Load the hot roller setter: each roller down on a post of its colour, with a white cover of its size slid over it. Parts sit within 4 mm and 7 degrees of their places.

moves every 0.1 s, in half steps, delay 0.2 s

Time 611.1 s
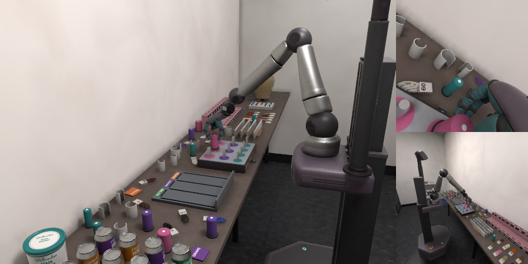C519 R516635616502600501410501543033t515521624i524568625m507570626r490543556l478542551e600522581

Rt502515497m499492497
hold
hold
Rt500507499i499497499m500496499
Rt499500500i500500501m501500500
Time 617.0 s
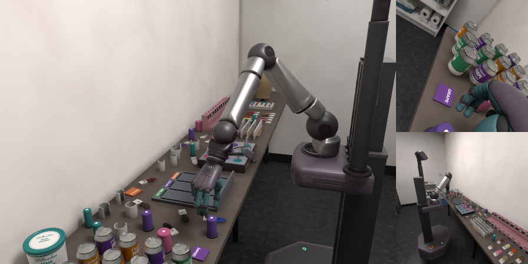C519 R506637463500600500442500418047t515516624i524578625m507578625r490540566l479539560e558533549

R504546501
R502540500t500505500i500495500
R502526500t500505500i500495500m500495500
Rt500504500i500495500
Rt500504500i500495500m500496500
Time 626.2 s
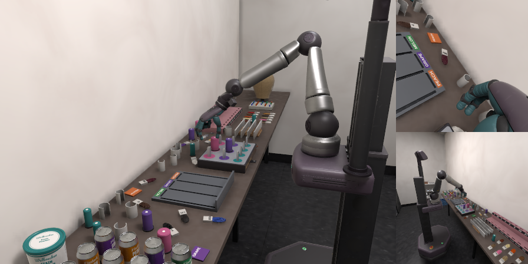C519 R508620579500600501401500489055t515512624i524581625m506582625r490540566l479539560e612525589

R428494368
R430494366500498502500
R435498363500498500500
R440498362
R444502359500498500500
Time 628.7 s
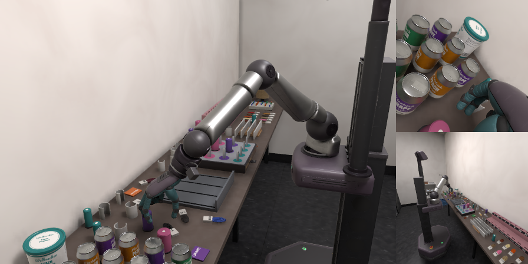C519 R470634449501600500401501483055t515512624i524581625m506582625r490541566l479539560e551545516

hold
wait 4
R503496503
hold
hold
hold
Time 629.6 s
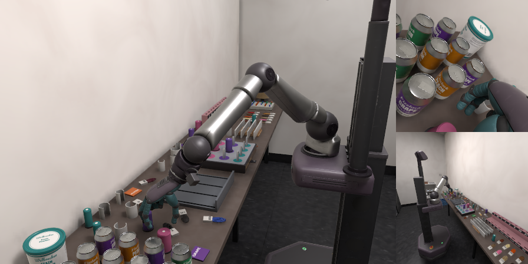C519 R470636447500600500401500483055t515512624i524581625m506582625r490541566l479539560e551546515

hold
R503514503
R505530503
R505546503500498502500
R504552501t500505500i500495500m500495500
R504546501e488522489
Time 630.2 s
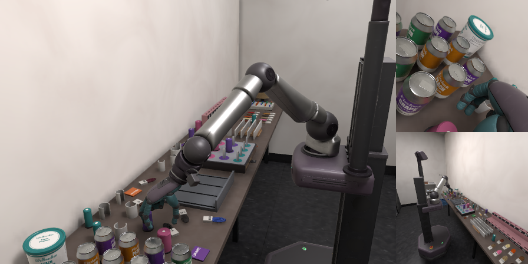C519 R470638448501600500401500483055t515512624i524581625m506582625r490541566l479539560e550546514

R504540501t500505500i500495500
R502526502t500504500i500495500m500496500
Rt500504500i500495500m500496500
Rt500504500i500495500m500496500
Rt500504500i500495500m500496500
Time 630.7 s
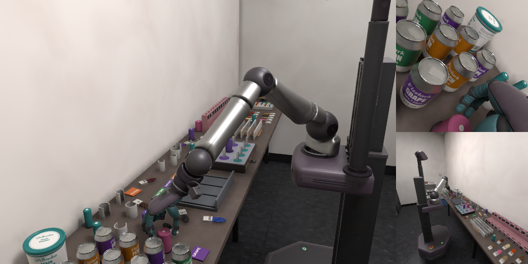C519 R471646448500600500402500482044t515517624i524575625m506576625r490541566l479539560e549549513

Rt500504500i500495500m500496500
Rt500499500i500501500m500496500
Ri500501500m500496501
Rt500504499i500497499m501500500
Rt501511498i499494499m500498499r500500499l500500498
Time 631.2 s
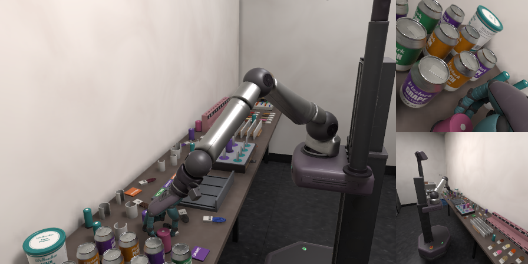C519 R470647448500600500402500482036t515520625i524571626m506570625r490541566l479539560e549550512

R504498501r500500497l501500497
R504494501t501512498i499494499m500496498
R504476501r500500497l501501497
R503452505500502500500r500500497
R507424524500504500500i499493499l500500498
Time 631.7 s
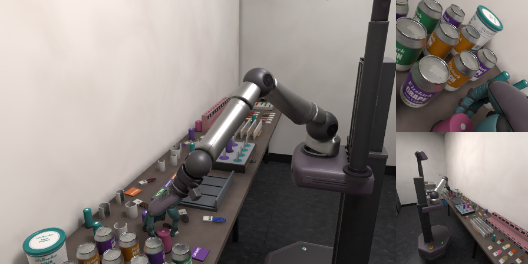C519 R471647448500600500402500482034t515521624i524570625m506570625r491540563l479539557e549550512

R512406548500506500500m500496499r499500497l500500498
R522408580500508500500t501513498i499492499m500495499l500500498
R529416604500508500500t501515497i499492498m500494498r500501497l500501498
R535434624500510500500l500501498e553424579
R538448635500510500500i499491498r500501498
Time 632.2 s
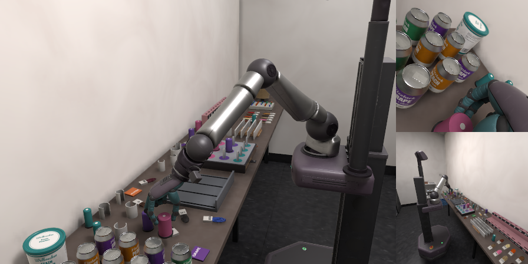C519 R472635453500600500401499485034t515521624i524570626m506570625r490540559l479540554e553542518

R540462639500510498500l500501499
R541470642500508498500
R541476644500508498500r500501499l500501499
R540480646502510500500
R540484646502510500500
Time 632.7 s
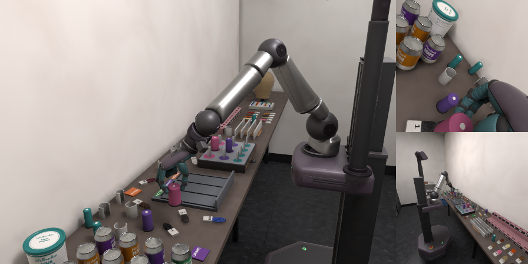C519 R478625479500600500400500491033t515521624i524570626m507570625r490541557l478541552e565527533

R541484644500510500500
R541484644500510498500
R540484646500510498500
R540484646500508500500e564478553
R540484646500508500500e564482553
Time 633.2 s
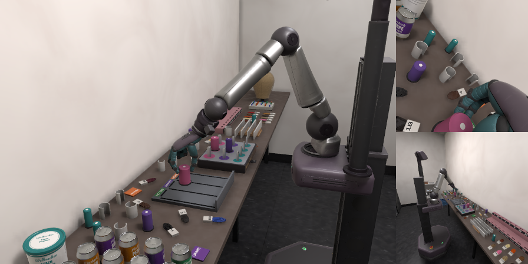C519 R486621506500600500400500497033t515521624i524570626m507570625r490542556l478542551e578519544

R542484646500508500500e563484550
R541484644500510500500e560488546
R541484644500510500500e558490545
R541486644500510500500
R543486644500510500500
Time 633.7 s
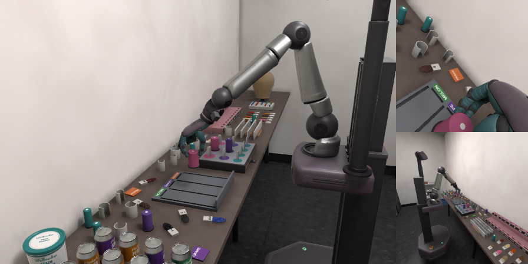C519 R493619535500600500400500503033t514522624i524570626m507570625r490542556l478542551e590515554

R542484646500510500500t503514497m499494498r499501499
R540484646500508500500
R540484646500508498500
R540486646500508500500
R541488644500510500500e546514561
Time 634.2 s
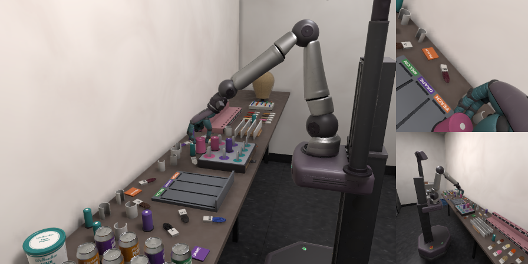C519 R500616562500600500400500510033t516521624i524570626m506569625r490543556l478542551e601514563

R539498633500510500500
R534510618t500514497m500495499
R527522585502506500500
R517528555502504500500
R511524527
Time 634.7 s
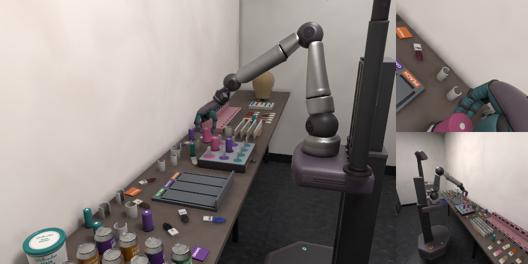C519 R507615589500600500401500516033t516521624i524570626m506569625r490543556l478542551e609517574

R506514511
hold
hold
hold
hold
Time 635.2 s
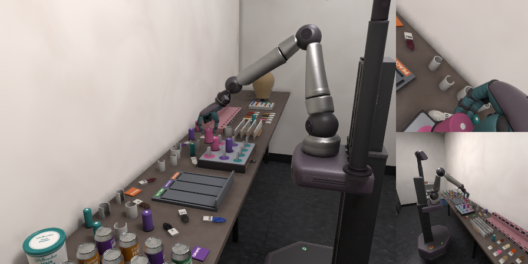C519 R509619597500600501402500517033t515522624i524570626m506569625r490543556l478542551e609519578

hold
R502498498
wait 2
R502516498496500501500
R500532498493500503500
R502546498
R502548500
R502546500
R502544498
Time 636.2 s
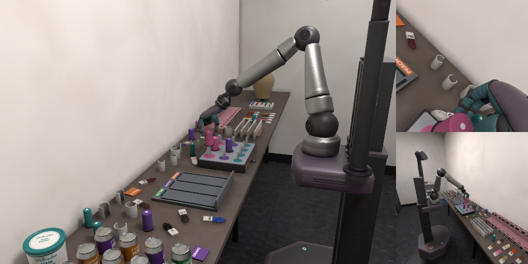C519 R509623596499600498402500517033t515522624i524570626m506569625r490543556l478542551e608521581

R502544498
R502544498
R502542500
R502538498
hold
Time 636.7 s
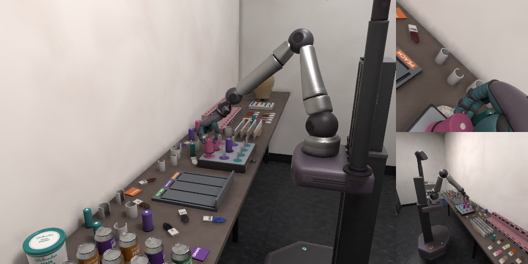C519 R509632596499600497402500517033t515522624i524570626m506569625r490543556l478542551e603523584

R502512498
hold
hold
hold
R502500498t500507499i500495499m500497499
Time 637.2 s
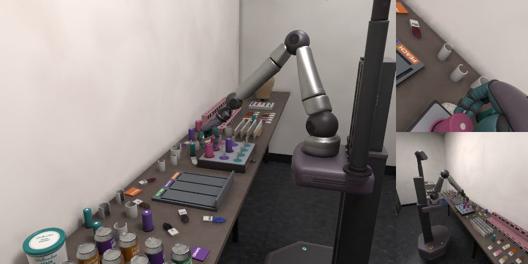C519 R509637596499600498402499517033t515522624i524570626m506569625r490543556l478542551e600524586

R500498498t500501500i500500501m500500501
Rt500498500i500502500m500502500
R500494498t500496500i500504500m500504500
R502476498t500493500i500510499m500509499r500499502l500499501
R500452502t501493500i500508500r500498506l501497503
R482428517500492500500t501497500r500499504l500499504
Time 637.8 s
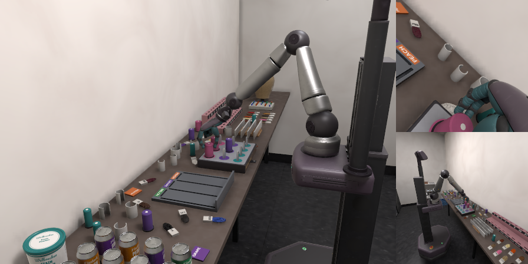C519 R509637596499600497402500517038t514519624i524572626m506571625r490543556l478542551e600524585

R462414535500484500500t500497500i500504500m501505501r501497504l500499503
R434418558500478500500t500496500i500505500m501506501r500499505l501499505
R418430578500474500500
R412456598500472500500r500501503l501500504
R418480613500470500500r500500502l500500502e461606606
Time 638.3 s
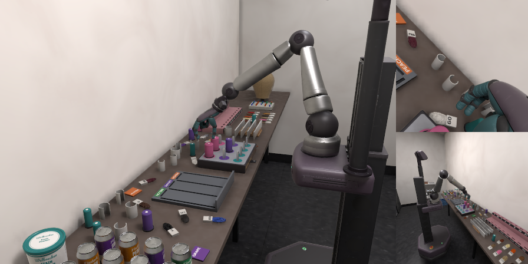C519 R504625600499600498401500511056t515512624i524582626m506582626r490539562l478539556e605525589

R440512626502470500500r500500501e463618605
R463536633502470500500
R490558633502472500500
R505572628502472500500
R514580614502474500500
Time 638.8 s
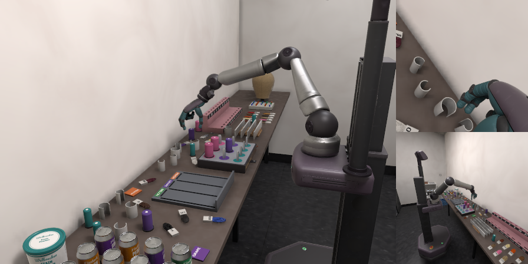C519 R489621622500600498400500492061t515509624i524584626m507585626r490540566l479539560e598544608

R516582596502476502500
R512572566502480502500
R510558541502486500500
R506536520502490500500
R503520507
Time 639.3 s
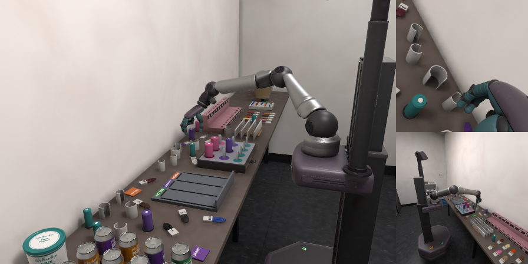C519 R490636643500600499403500475061t515509624i524584626m507585626r490540566l479539560e595566619

hold
R500502498500500500500
hold
hold
R502512498500504500500
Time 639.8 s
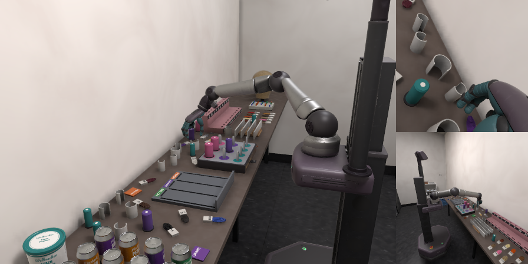C519 R491641646500600499404500471061t515509624i524584626m507585626r490540566l479539560e594570621

R502526500502508500500
R502540500502508500500
R502544498502508500500t500505500i500496500m500495500
R502540498
R502534498t500505500m500494500
R502522498t500504500i500495500m500494500
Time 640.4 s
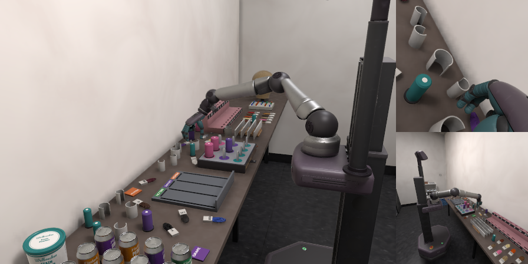C519 R491646646500600500403500474059t515510624i524584626m507584626r490540566l479539560e594571621

R500512498500500500500t500504500i500495500m500494500
Rt500504500i500494500m500494500
Rt500504500i500493500m500494500
Rt500499500i500493499m500499499
Ri500493499
